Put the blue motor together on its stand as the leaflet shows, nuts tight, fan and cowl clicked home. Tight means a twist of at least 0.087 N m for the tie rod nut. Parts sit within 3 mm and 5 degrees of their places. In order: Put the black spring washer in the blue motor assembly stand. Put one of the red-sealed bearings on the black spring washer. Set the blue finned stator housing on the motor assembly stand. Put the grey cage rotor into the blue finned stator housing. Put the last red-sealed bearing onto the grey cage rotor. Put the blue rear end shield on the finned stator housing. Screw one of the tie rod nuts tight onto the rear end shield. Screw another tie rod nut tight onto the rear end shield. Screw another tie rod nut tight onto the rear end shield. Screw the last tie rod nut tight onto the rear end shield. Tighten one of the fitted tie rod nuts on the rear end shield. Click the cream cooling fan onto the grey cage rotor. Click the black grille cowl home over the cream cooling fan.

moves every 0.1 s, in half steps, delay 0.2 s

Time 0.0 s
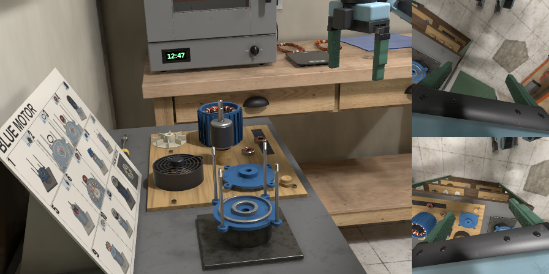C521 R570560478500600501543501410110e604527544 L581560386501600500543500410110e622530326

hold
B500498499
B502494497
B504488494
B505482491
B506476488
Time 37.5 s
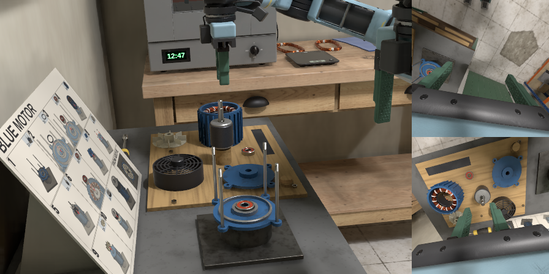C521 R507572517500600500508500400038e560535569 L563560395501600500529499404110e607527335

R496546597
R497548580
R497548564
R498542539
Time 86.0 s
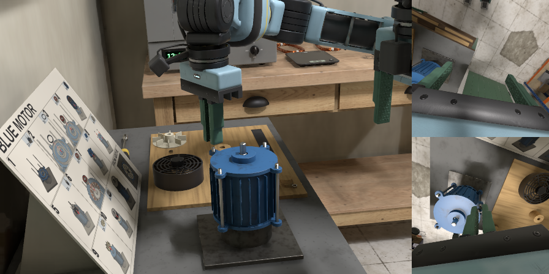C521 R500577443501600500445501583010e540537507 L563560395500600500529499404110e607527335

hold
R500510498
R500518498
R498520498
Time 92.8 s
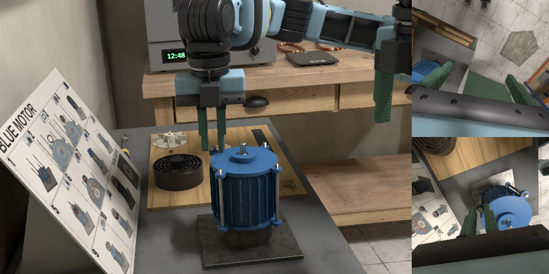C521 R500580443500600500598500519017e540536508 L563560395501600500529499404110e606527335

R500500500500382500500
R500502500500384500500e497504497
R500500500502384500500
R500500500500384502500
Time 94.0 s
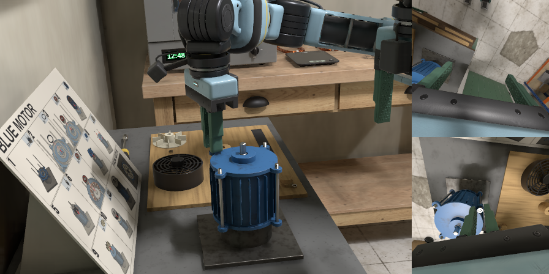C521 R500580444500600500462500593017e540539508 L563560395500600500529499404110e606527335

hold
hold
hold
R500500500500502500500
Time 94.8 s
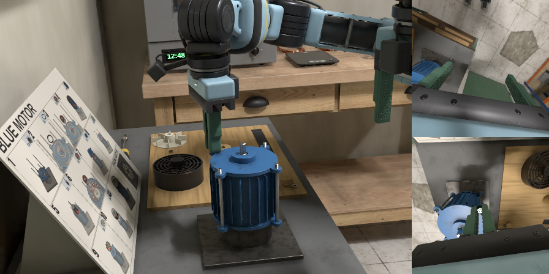C521 R500581443500600500492500600010e540539508 L563560395501600500529499404110e606527335

R500500500500616500500
R500498500500616500500e502492500
R500498500500616500500
R500500500500618500500e502492500
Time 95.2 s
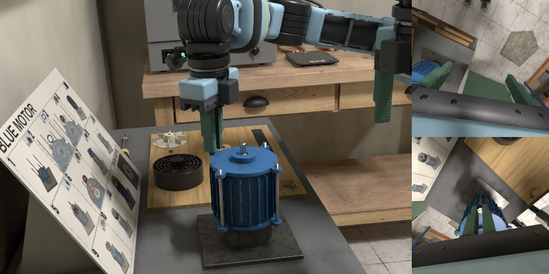C521 R500581443501600500571500570010e540537508 L563560395501600500529499404110e606527335

R500498500500618500500
R500498500500616500500e502490498
R500498500500616500500
R500498500500618502500e504486501
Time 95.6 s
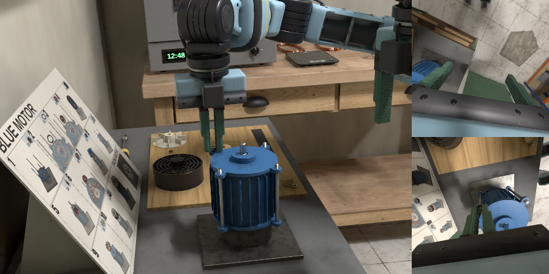C521 R500581443501600500600499490010e540536508 L563560395501600500529499404110e607527335

R500498500500618500500
R500498500500616500500
R500498500500616500500e503488497
R500498500500616500500
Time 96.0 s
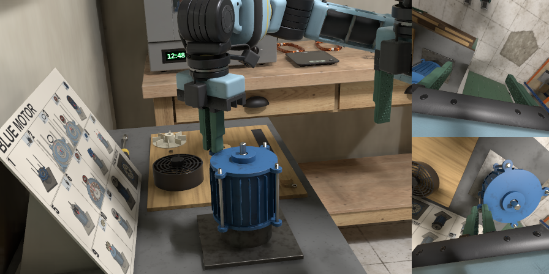C521 R500581443501600500556500417010e541534507 L563560395501600500529499404110e607527335

R500498500500616500500
R500498500500616500500e504490501
R500498500498618502500
R500498500500618502500e506484501
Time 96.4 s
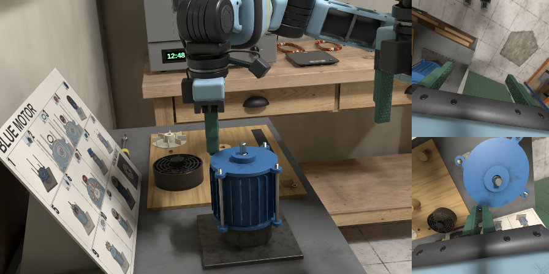C521 R500581443501600500473500404010e542532507 L563560395501600500529499404110e607527335

R500498500500616500500
R500498500500616500500e506488499
R500498500498618500500
R500498500500614500500e508484498
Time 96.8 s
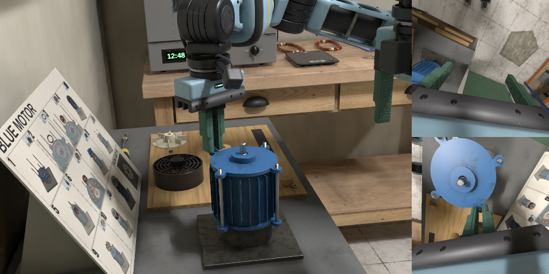C521 R500581443501600500409501459010e542529507 L563560395501600500529499404110e607527335

R500498500500578500500
hold
R500498500500506502500
hold
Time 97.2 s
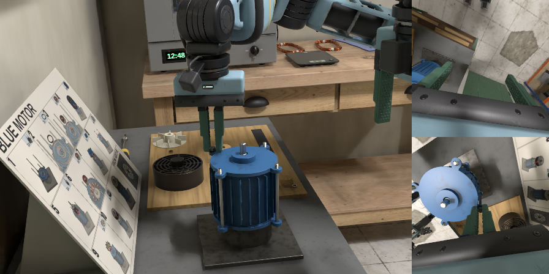C521 R500581443501600500401501515010e543527506 L563560395501600500529499404110e607527335

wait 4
R500496500
hold
hold
R500496500500500500507
hold
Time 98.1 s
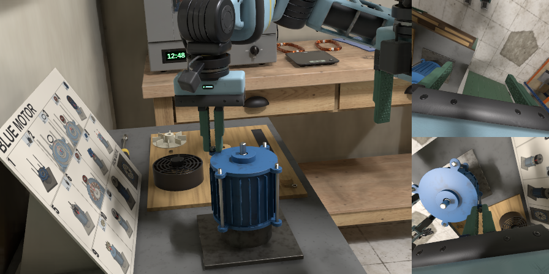C521 R500581443500600500401500515010e543527507 L563560395501600500529499404110e607527335

hold
hold
R500502500500482500500
R500502500500436500500
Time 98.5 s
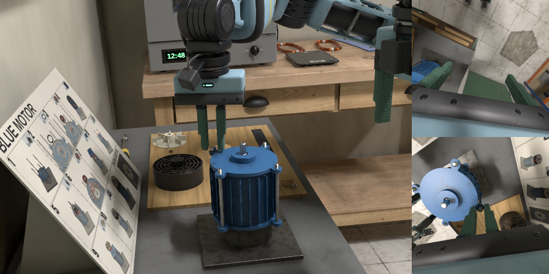C521 R500580443500600500401500515017e543527506 L563560395501600500529499404110e607527335

R500502500500400500500e497508503
R500500502500386500500
R500500500500384500500
R500502500502384500500
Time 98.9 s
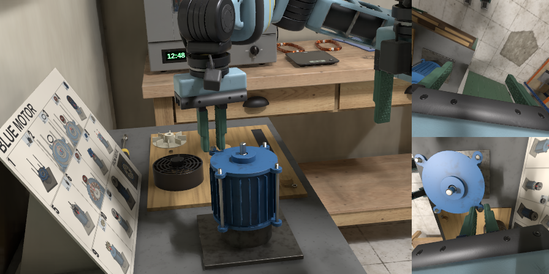C521 R500580443500600499412500453017e543529507 L563560395501600500529499404110e606527335

R500500500502384500500e498508498
R500500500500384500500
R500498500500384500500
R500500502502382500500e496512499
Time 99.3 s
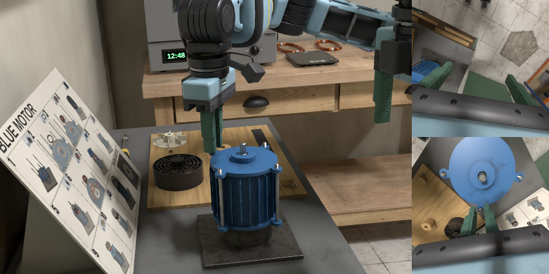C521 R500580443500600499479499402017e542532508 L563560395501600500529499404110e606527335

R500502500502382500500
R500502498500384500500e498506498
R500500500500384500500
R500498502502384500500
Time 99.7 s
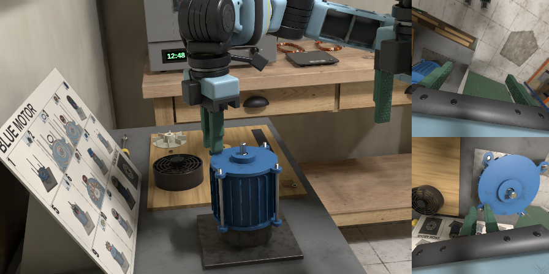C521 R500581443500600500561499421017e541534508 L563560395501600500529499404110e606527335

R500500500502384500500e500504498
R500502498500384500500
R500500500500384500500
R500502500500384500500e498506500
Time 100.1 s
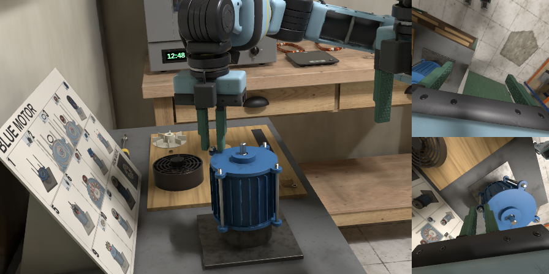C521 R500580443500600500600500496017e540535508 L563560395500600500529499404110e607527335

R500500500500382500500
R500498500502382500500
R500500500502384500500
R500500500500384500500e500500502
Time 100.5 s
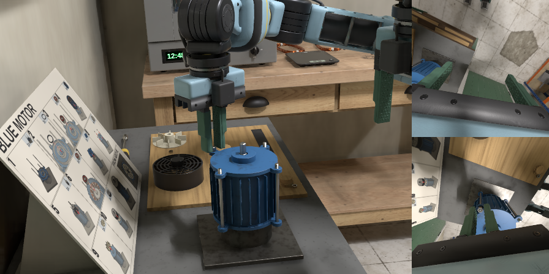C521 R500580444500600500567500574017e540537508 L563560395501600500529499404110e607527335

R500500500500384500500
R500500500500384500500
R500500500500402500500
R500500500500446500500
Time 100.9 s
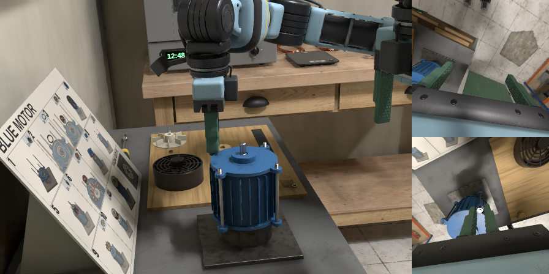C521 R500580443500600500486500599017e540539507 L563560395500600500529499404110e606527335

hold
hold
hold
R500500500500500500500
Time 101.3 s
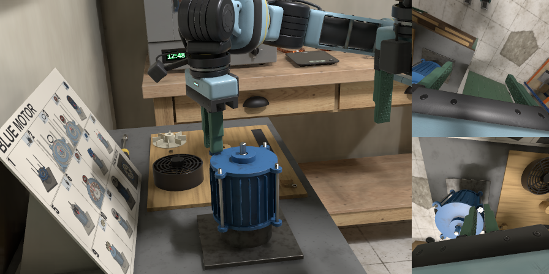C521 R500580443500600500463500593017e540539507 L563560395501600500529499404110e606527335

R500500500500500500491
hold
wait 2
R500500500500518500497
R500500500500562500500e503494503
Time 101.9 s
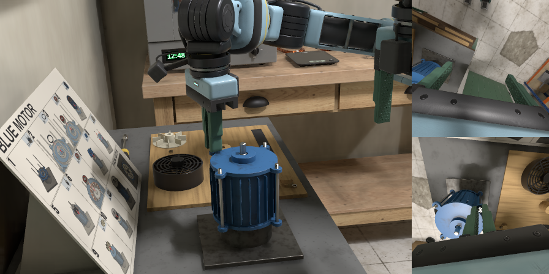C521 R500580443500600500463500593010e540539507 L563560395501600500529499404110e606527335

R500500500500600500500
R500500500500614500500e502492500
R500500500500616500500
R500500500500616500500e502492500
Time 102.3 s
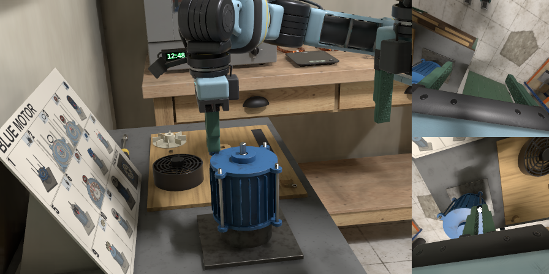C521 R500580443500600500515500599010e540538508 L563560395501600500529499404110e606527335

R500500500500616500500
R500500500500616500500e502492500
R500500502500616500500
R500500502500618500500e502490502
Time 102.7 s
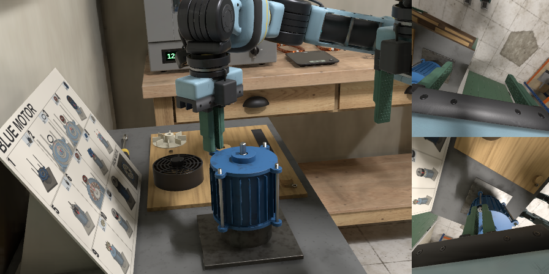C521 R500580443500600500585500553010e540537508 L563560395501600500529499404110e607527335

R500500502500618500500
R500500502500616500500e502490500
R500500502500616500500
R500500502500616500500e502492500
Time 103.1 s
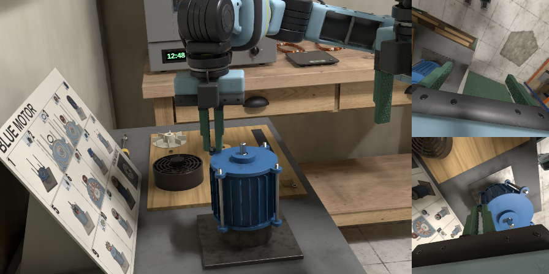C521 R500581443500600499595499468010e541535508 L563560395501600500529499404110e607527335

R500500502500616500500
R500500502500616500500e504488501
R500500502500616500500
R500500500500616500500
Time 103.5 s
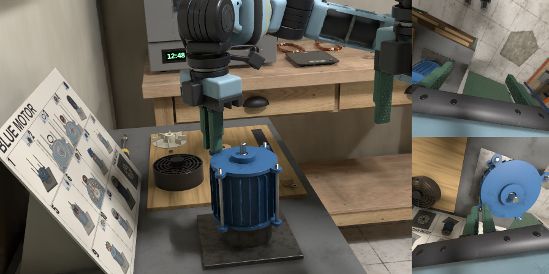C521 R500581443500600499537499407010e541533508 L563560395501600500529499404110e607527335

R500500500500616500500e503490497
R500500500500616500500
R500500500500616500500e506486499
R500500500498616500500
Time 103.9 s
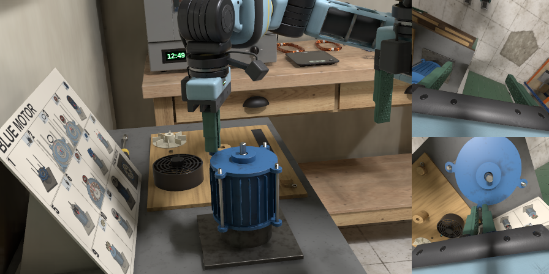C521 R500581443500600500453500412010e542531507 L563560395500600500529499404110e607527335

R500500500498616500500e506482499
R500500500500616500500
R500500500500598500500
R500500500500554500500
